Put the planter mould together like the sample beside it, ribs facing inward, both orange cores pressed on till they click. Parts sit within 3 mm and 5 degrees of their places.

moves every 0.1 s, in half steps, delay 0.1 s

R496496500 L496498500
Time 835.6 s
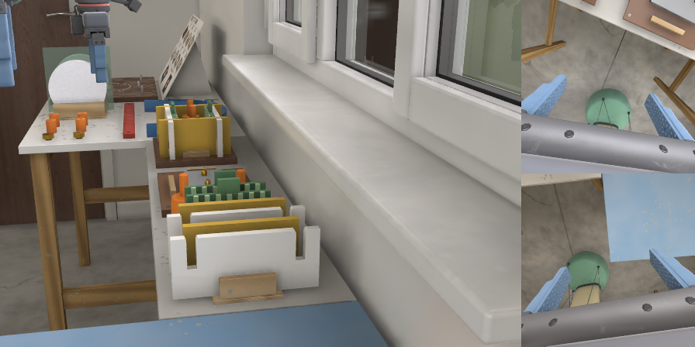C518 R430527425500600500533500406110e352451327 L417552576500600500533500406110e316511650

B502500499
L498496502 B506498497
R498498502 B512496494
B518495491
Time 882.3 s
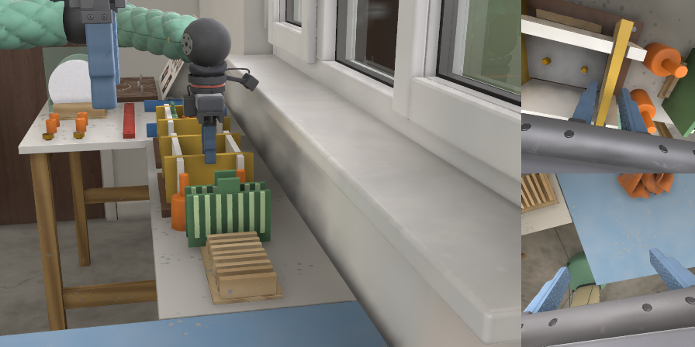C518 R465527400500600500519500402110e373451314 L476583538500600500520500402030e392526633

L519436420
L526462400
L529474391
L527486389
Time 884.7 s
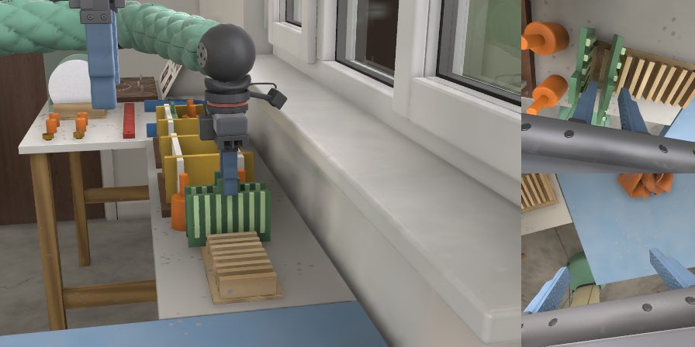C518 R465527400500600500519500402110e373450315 L488584492500600500520500402030e418525598

L498496502500500500470
hold
hold
hold
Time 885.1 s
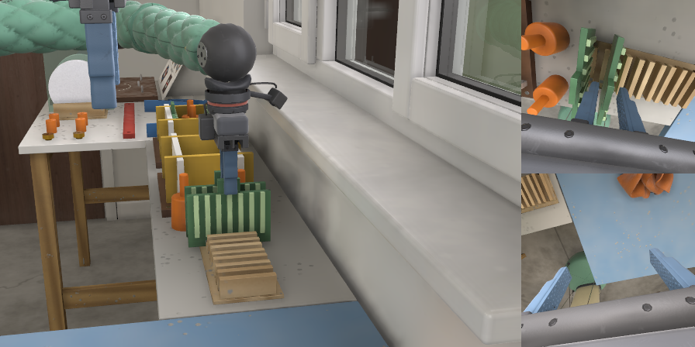C518 R465527400500600500519500402110e373450315 L488584492500600500520500402015e418525598

hold
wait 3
L496486500
L496470500
L498442502
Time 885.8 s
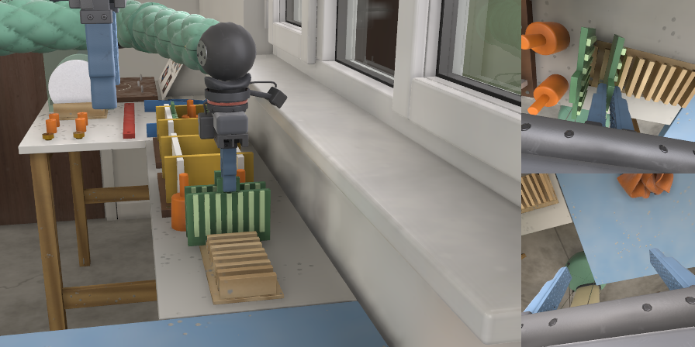C518 R465527400500600500519500402110e373450315 L488582492500600500520500402007e418524598

L498418502
L498398502
L496392504500498500500
L490398521500486500500e492452505
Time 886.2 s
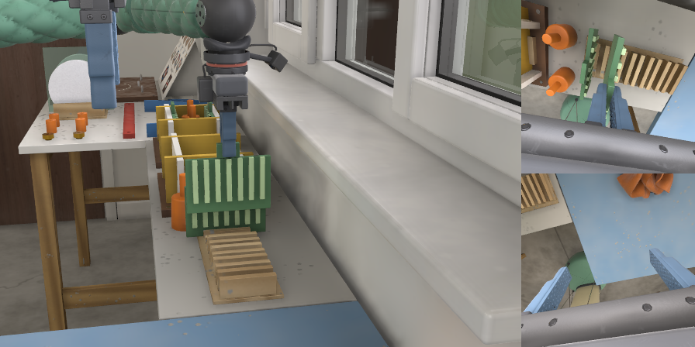C518 R465527400500600500519500402110e373450315 L488566492500600500520500402007e418517598

L481418538500474500500e484458519
L478442550498466500500
L477464556500462500500
L475482556500460500500
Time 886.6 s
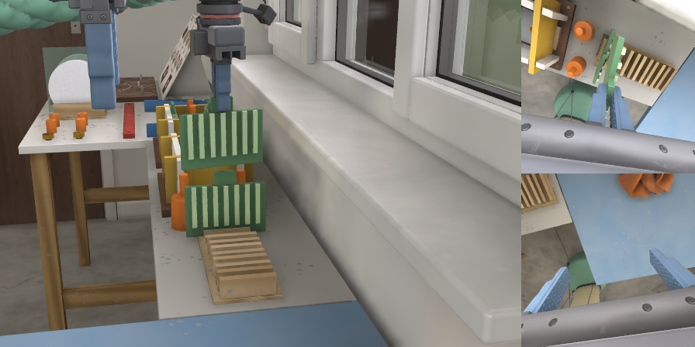C518 R465527400500600500519500402110e373450315 L485551500500600500538500408007e414508603

L475488556500460500500
L475494556500462500500
L475496556500462500500
L475498556500460500500
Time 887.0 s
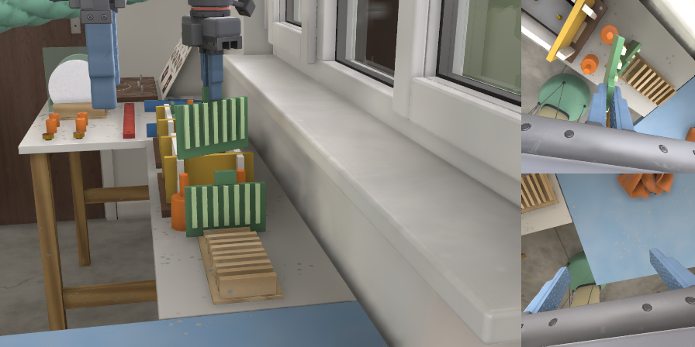C518 R465527400500600500519500402110e373450315 L480550511500600500562500422007e407507613

L475500556500460500500
L475500556500460500500
L475500556500462500500e471498533
L475498556500460500500
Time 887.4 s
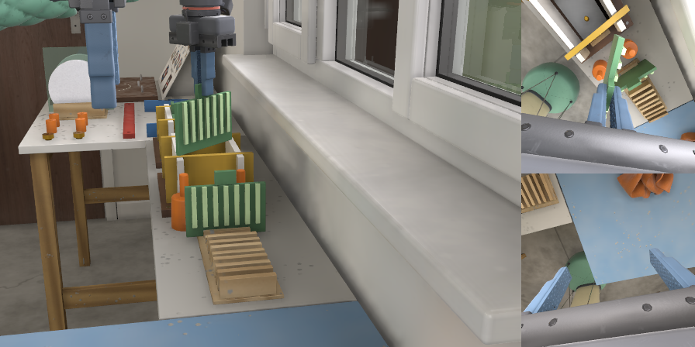C518 R465527400500600500519500402110e373451314 L475550523500600500582500442007e400507622

L474498554500462500500
L475500556500462500500
L475500556500462502500
L477498556500460502500
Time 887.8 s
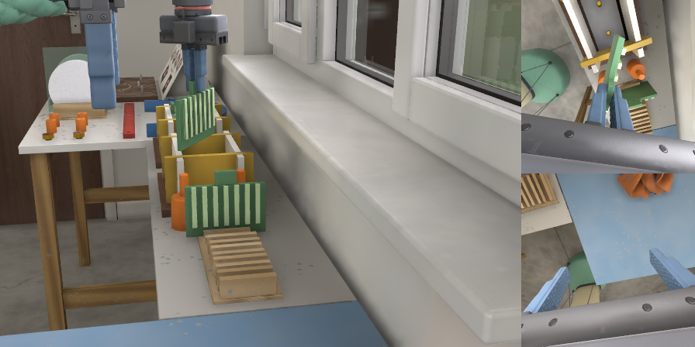C518 R465527400500600500519500402110e373450314 L471551534500600500594500467007e392507631

L476498554500460500500
L474500554500462500500
L475502556500462500500
L475504556500462500500
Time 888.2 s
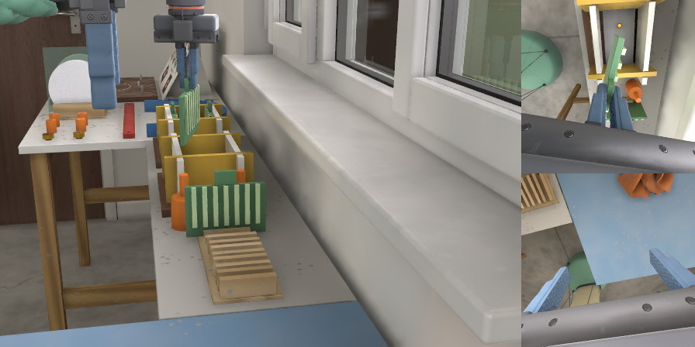C518 R465527400500600500519500402110e373451314 L466551545500600500600500494007e383508638

L476508554500462500500e464506527
L481512540500472500500e475504518
L488512523500484500500
L493508511500494500500
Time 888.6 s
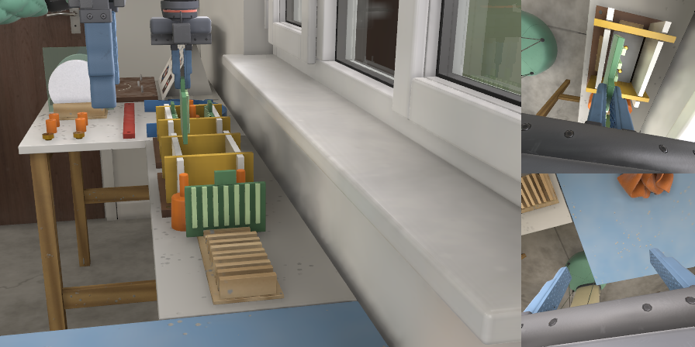C518 R465527400500600500519500402110e373451314 L462554555500600500598500517007e375508644

hold
hold
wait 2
L498496500
L498502500500498498500
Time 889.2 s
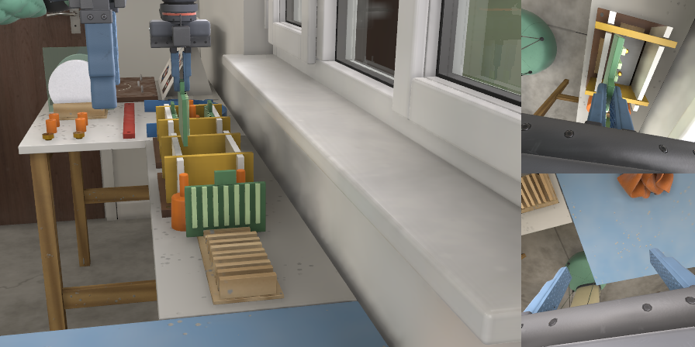C518 R465527400500600500519500402110e373450314 L462555555500600500598500519007e374509645

L496512500
L496524502
L496534502
L496536502
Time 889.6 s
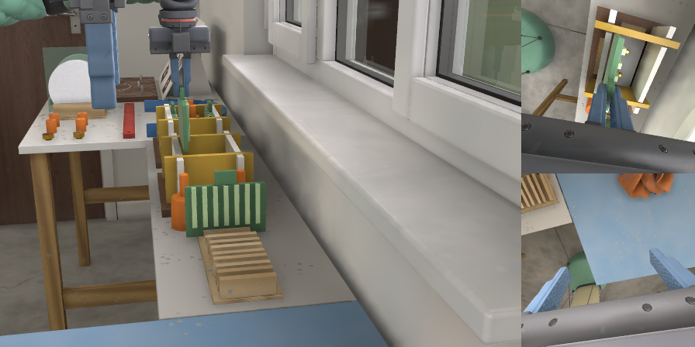C518 R465527400500600500519500402110e373450314 L462558555500600500598500520007e373510646

L496534500
L496530500
L496526500
L494526500
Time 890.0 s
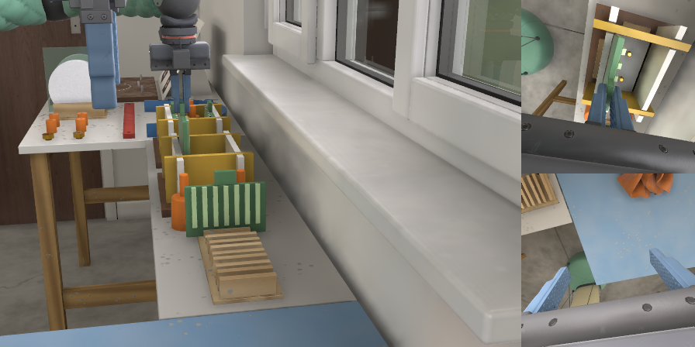C518 R465527400500600500519500402110e373450314 L462566555500600500598500520007e374514646

L494524500
L496526502
L498524502
L498524500e506510498
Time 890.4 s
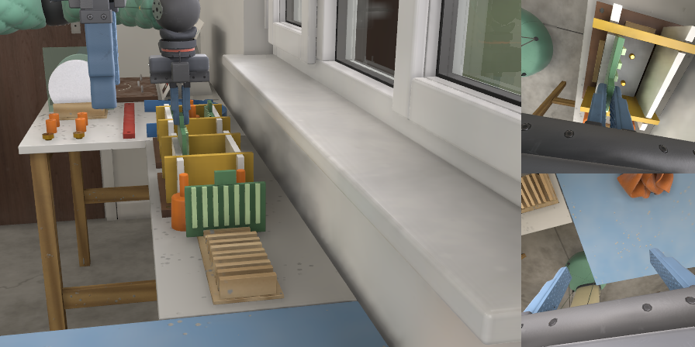C518 R465527400500600500519500402110e373450314 L461572555500600500598500520007e373517646

L496524500e508508495
L496524500
L498522502
L498522502
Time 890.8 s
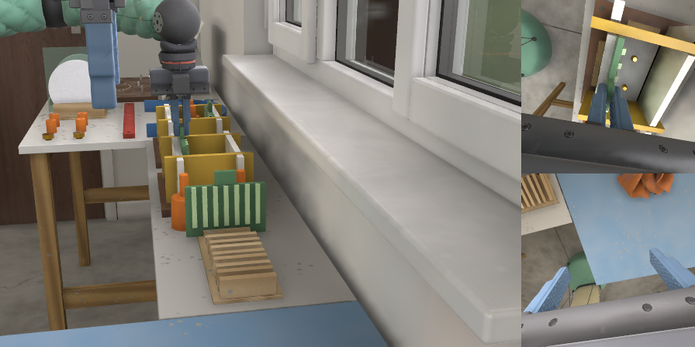C518 R465527400500600500519500402110e373451314 L461578555500600500598500520007e373518647

L498518502
L498510500
hold
hold
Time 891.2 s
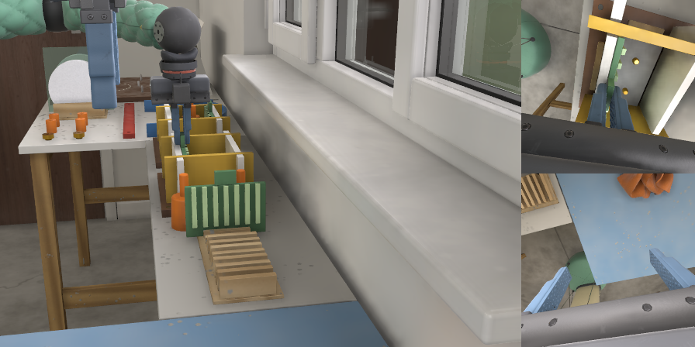C518 R465527400500600500519500402110e373451314 L461581555500600500598500520007e374520647

hold
L496498500500500500523
hold
L498498502
L498498502
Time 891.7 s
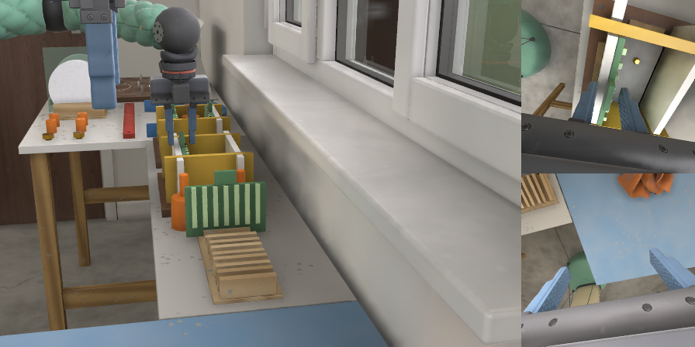C518 R465527400500600500519500402110e373451314 L461581555500600500598500520030e374520647

hold
hold
hold
L498486500
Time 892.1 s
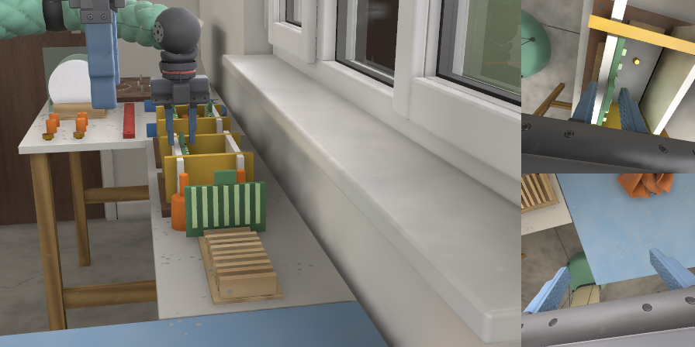C518 R465527400500600500519500402110e373451314 L461581555500600500598500520030e374520647

L500472500
L503454490500490500500
L508446477500478500500
L515454465500470500500
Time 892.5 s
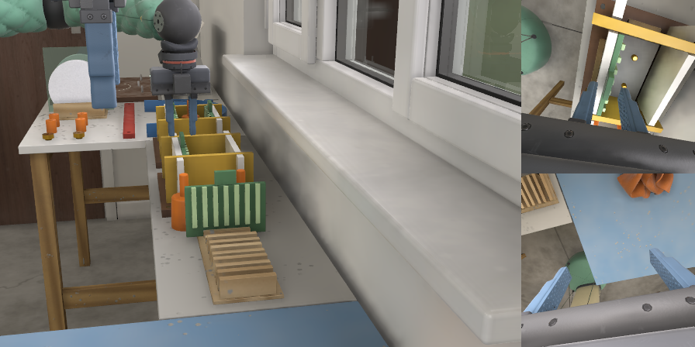C518 R465527400500600500519500402110e373451314 L462575554500600500597500524030e374519646

L518468456500464500500e545482466
L520480456500462500500
L520486456500460500500
L520492456500460500500
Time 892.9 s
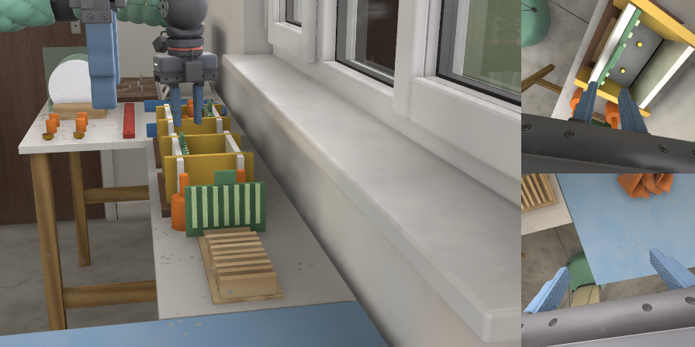C518 R465527400500600500519500402110e373450314 L466569545500600500588500548030e381514641

L520492454500460500500
L518494454500462500500
L518496456500460498500
L520498456500460498500e539494463
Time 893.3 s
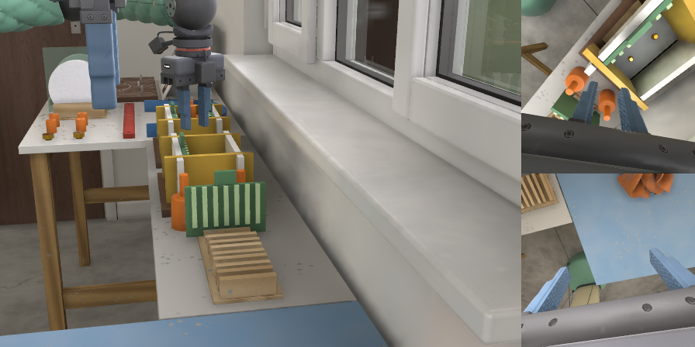C518 R465527400500600500519500402110e373450314 L470568535499600500570500571030e389513634

L520498454498460500500
L520496454498460500500
L520496454500460500500
L520498456500460500500
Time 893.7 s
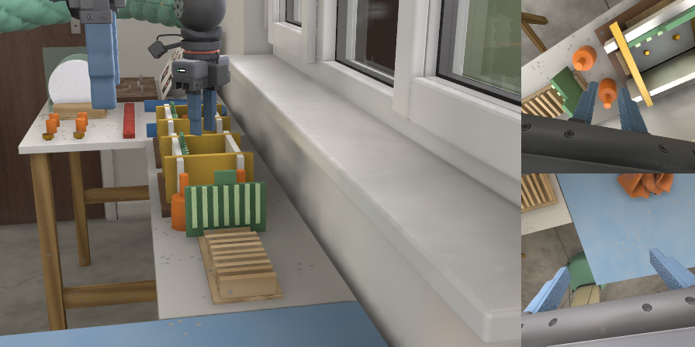C518 R465527400500600500519500402110e373451314 L475568526500600500547501588030e396512627

L520498456500460500500
L518498456500462498500
L518496456500462498500
L518498454500460500500
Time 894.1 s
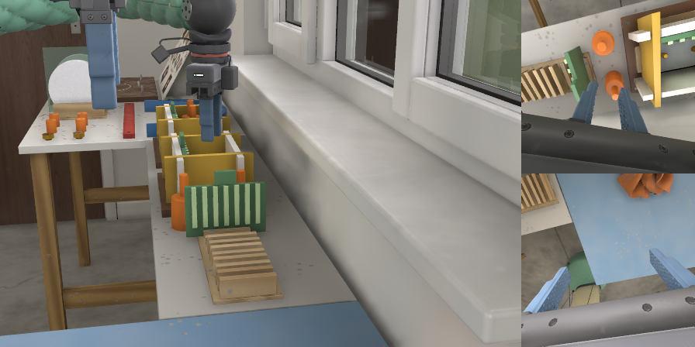C518 R465527400500600500519500402110e373450315 L480569516500600500521500598030e403511619

L520498456500460500500
L520502454500460500500
L519502458500464498500
L513506469500472500500
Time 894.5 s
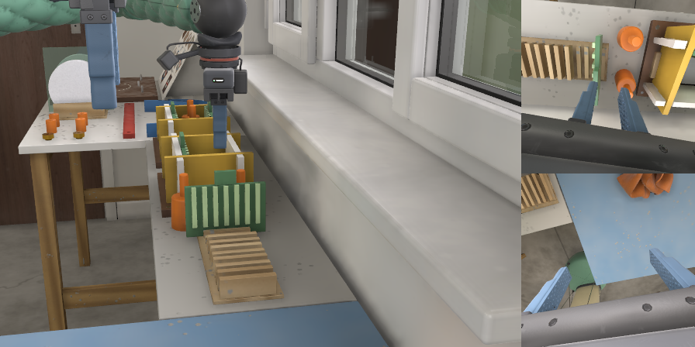C518 R465527400500600500519500402110e373450315 L484569507499600500492500600030e410510610

L506508479500480500500
L501506492
L500500498
hold
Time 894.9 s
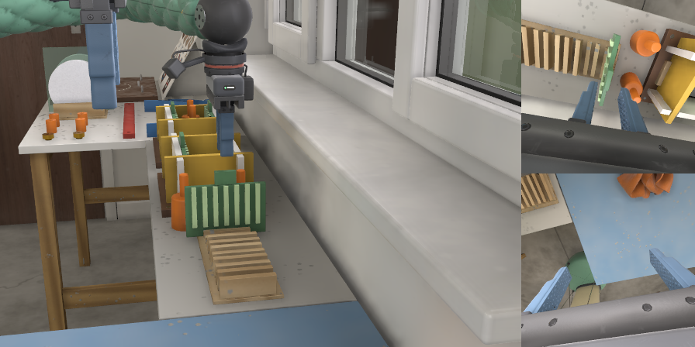C518 R465527400500600500519500402110e373450315 L486571503499600500480500598030e413511606

hold
L496504500e505506494
L496514500e505508494
L496528502
L496540502
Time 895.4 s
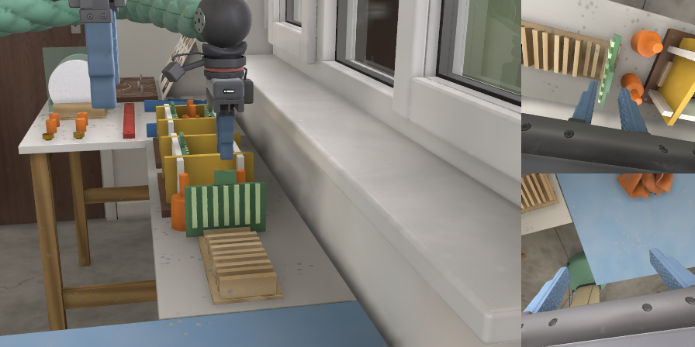C518 R465527400500600500519500402110e373450315 L486573502500600500481500598030e413511606

L498542502
L498536502
L498526500
L496520500
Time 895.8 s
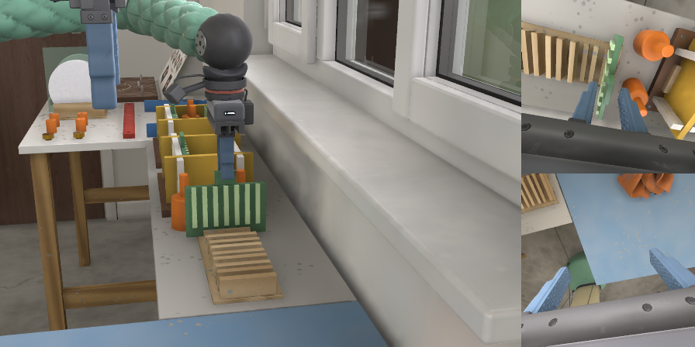C518 R465527400500600500519500402110e373450315 L486582503499600500481500598030e413515606

hold
hold
L498496502
L498498502500500498470
hold
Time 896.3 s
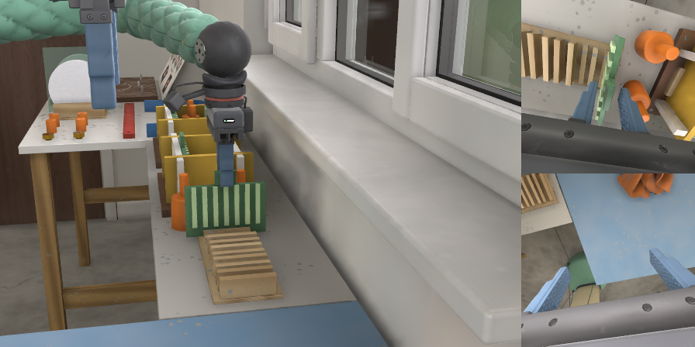C518 R465527400500600500519500402110e373450315 L486584503500600500481500598030e413516606

hold
hold
hold
hold
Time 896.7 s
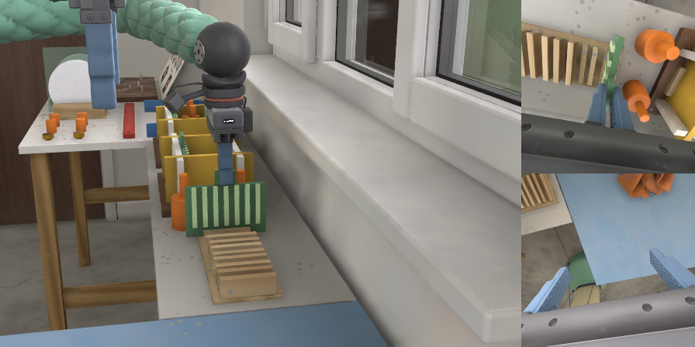C518 R465527400500600500519500402110e373450315 L486584503500600500481500598007e413516606

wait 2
L498484500
L498468500
L498440500
L496418502
L497402514500508500500
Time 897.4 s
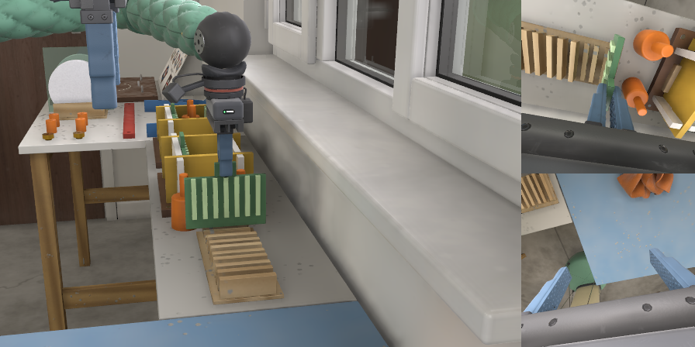C518 R465527400500600500519500402110e373450315 L486578502500600500481500598007e413514606

L496404526500520502500
L497424540500530500500
L496448548498536500500e482482522
L494468553500538500500e482494524
